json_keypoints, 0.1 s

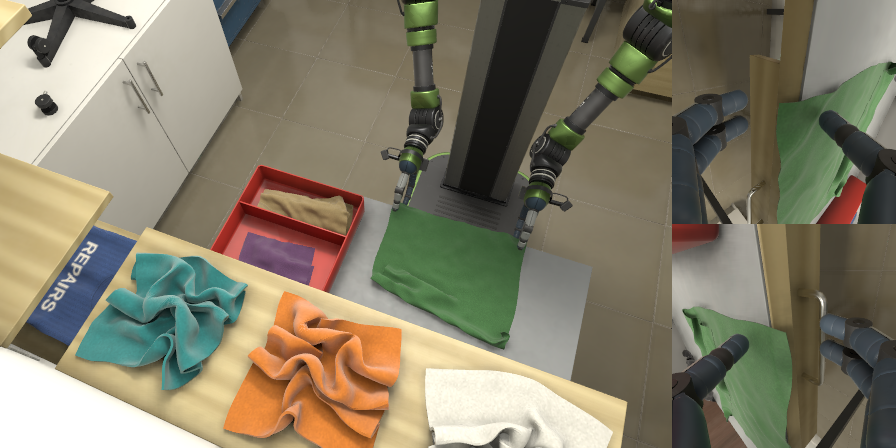R 384 -171 -1, 72 0 -69, -69 0 -72, 57, tips 0 -38 146, 12 37 147, -12 37 147. L 382 156 -2, 72 0 -69, 69 0 72, 57, tips 0 38 145, 12 -37 146, -12 -37 147. Base. Camera 1068 25 1183, -42 -25 -88, -38 92 -8
{"right": {"points": [297.1, -170.8, 82.3, 410.4, -171.0, 27.1, 356.8, -171.1, -28.7], "thumb": [0.0, -37.7, 145.6], "index": [11.5, 36.6, 146.8], "middle": [-11.5, 37.0, 146.5]}, "left": {"points": [295.4, 155.8, 80.7, 408.8, 156.3, 25.6, 355.1, 156.2, -30.3], "thumb": [0.0, 37.7, 145.2], "index": [11.5, -36.9, 146.3], "middle": [-11.5, -36.9, 146.6]}, "base": [0.0, 0.0, 0.000]}

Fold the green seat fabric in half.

{"right": {"points": [304.8, -169.5, 83.0, 418.2, -169.6, 27.8, 364.5, -169.7, -28.1], "thumb": [0.0, -37.5, 145.6], "index": [11.5, 36.9, 146.9], "middle": [-11.5, 37.3, 146.6]}, "left": {"points": [303.4, 157.0, 81.5, 416.8, 157.7, 26.3, 363.0, 157.6, -29.7]}}
